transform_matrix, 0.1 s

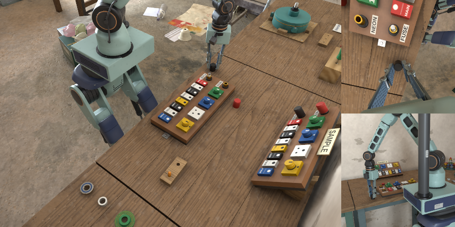R 326 306 36, 0 0 -100, -86 -51 0, 27. Base. Camera 770 -602 777, -41 54 -74, 79 61 2
matrix: 0.505 -0.863 0.002 0.326 -0.863 -0.505 -0.002 0.306 0.003 -0.001 -1.000 0.036; gripper: 0.027
base: 0.000 0.000 0.000

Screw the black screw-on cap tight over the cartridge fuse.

matrix: 0.586 -0.810 0.003 0.329 -0.810 -0.586 -0.002 0.300 0.003 -0.001 -1.000 0.051; gripper: 0.016
